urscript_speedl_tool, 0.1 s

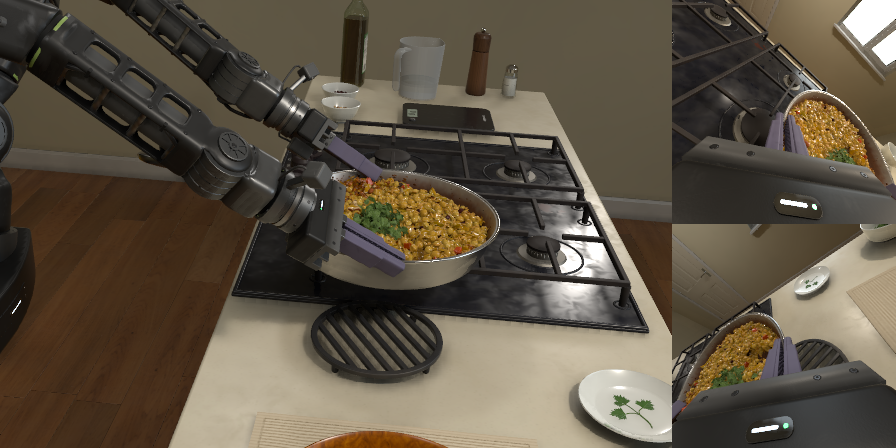R 100 492 905, 83 53 15, -6 36 -93, 4. L 84 494 1210, 84 54 -3, 20 -37 -91, 6. Camera 624, 2 44 90, 100 -6 0

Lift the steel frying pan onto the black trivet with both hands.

speedl(in_tool([0.044, 0.194, -0.063, -0.07, 0.04, 0.13]), a=5) # right
rq_move(254) # right
speedl(in_tool([-0.088, 0.168, 0.016, -0.09, -0.10, 0.03]), a=5) # left
rq_move(255) # left
